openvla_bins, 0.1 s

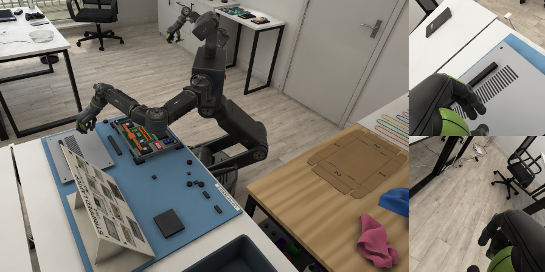R -215 -644 1929, -7 77 63, -82 31 -47, 17, tips 17 24 107, 17 70 108, 7 43 74, -10 40 66, -21 39 59. L -550 -30 1319, -6 76 64, 87 -27 41, 13, tips 16 -35 122, 23 -63 124, 6 -63 124, -10 -40 64, -21 -39 58. Base. Camera 954, 7 -77 -64

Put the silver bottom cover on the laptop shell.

128 128 128 128 128 128 47 128 128 128 128 128 128 128 128 128 128 128 128 128 128 128 114 139 114 128 127 125 32 128 134 130 129 125 129 128 125 129 128 128 130 127 128 129 128 128 128
